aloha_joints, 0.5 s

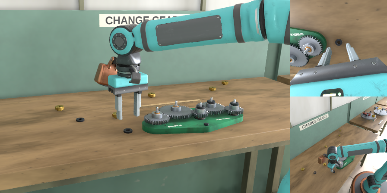R joints -30 -12 113 0 78 29, 473 233 60, 0 0 -100, 0 100 0, 48. Base. Camera -344 660 408, 82 -49 -30, -51 -86 2
[-0.516, -0.201, 1.975, -0.004, 1.368, 0.515, 0.43, 0.000, 0.000, 0.000]

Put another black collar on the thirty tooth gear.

[-0.515, -0.198, 1.996, -0.001, 1.343, 0.514, 0.43, 0.000, 0.000, 0.000]
